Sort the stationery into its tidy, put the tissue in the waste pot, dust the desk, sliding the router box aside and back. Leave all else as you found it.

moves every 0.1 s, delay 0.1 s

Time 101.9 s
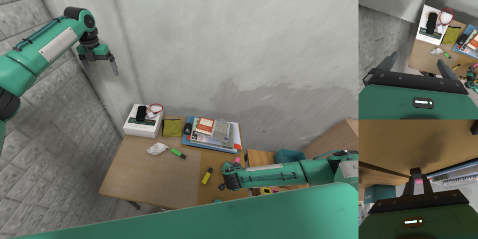C550 R582702334540571558418500557023e633608291 L414599399500600500600500495110e386559312 E492550

R500491500
R500496500
hold
hold
R501495497496498503500
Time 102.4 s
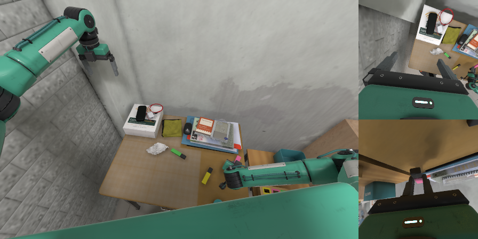C550 R582700335541571558418500557023e634607291 L414599399500600500600500495110e386559311 E492550

R504490494492497506500
R509489490488496508500
R513490487486495509500
R515490486484495509500
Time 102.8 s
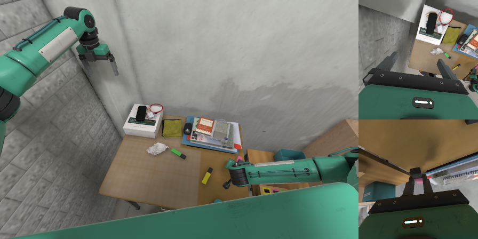C550 R585697332532581550415500553023e643597288 L414599399500600500600500495110e386559311 E492550

R516491485484495509500
R516492485484495509500
R517493484484495509500
R517492484484495509500
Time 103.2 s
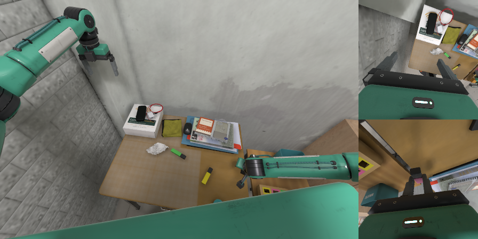C550 R592694326517593531412501547023e651583282 L414599399500600500600500495110e386559312 E492550

R518492483484495508500
R518493484483494507500
R518493484483494507500
R518494484483495507500
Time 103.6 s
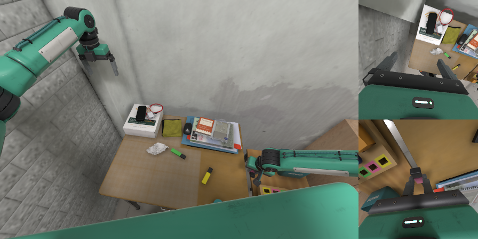C550 R599691320505600509408501540023e655574277 L414599400500600500600500495110e386559312 E492550

R518494483483495506500
R519494483483495506500
R519494482483495506500
R519494483483495506500
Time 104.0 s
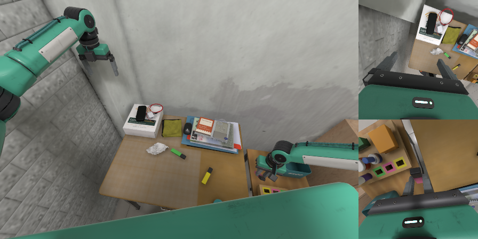C550 R608689313496599484406501533023e657570274 L414599400500600500600500495110e386559312 E492550

R519494483482494505500
R519494483482494505500
R519495483482494505500
R519496483483495504500
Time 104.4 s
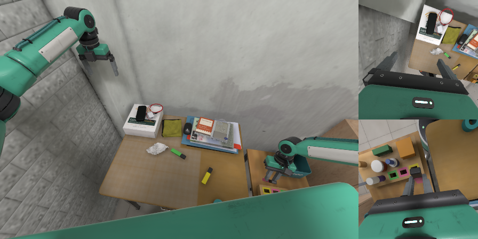C550 R616687306490591459403501525023e656570275 L414599400500600500600500495110e386559312 E492550

R519496483482495503500
R519497484482495503500
R516500486484495503500
R511505490489496502500e492512515
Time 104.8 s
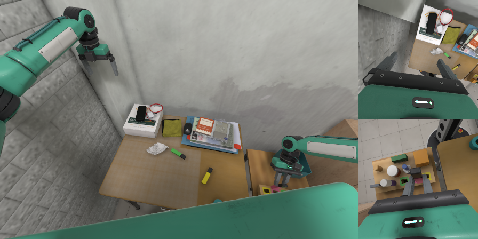C550 R624686300489577437402501518023e654574279 L414599399500600500600500495110e386559312 E492550

R505509494494497501500e492511515
R501508498497499500500
R500506499
R499503499
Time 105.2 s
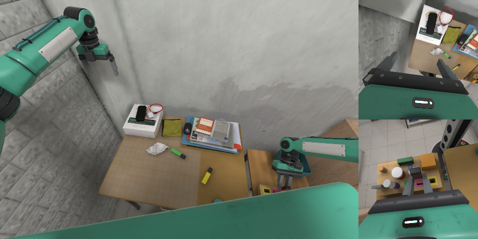C550 R626689298489570430401500515023e652577282 L414599399500600500600500495110e386559311 E492550

R499501499
R499500499
hold
hold
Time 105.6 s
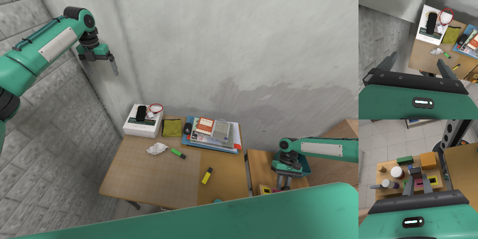C550 R626690298489570430401501516023e652578283 L414599399500600500600500495110e386559311 E492550

hold
R500500499
R501501500
R501502500
R500504500
R500508499
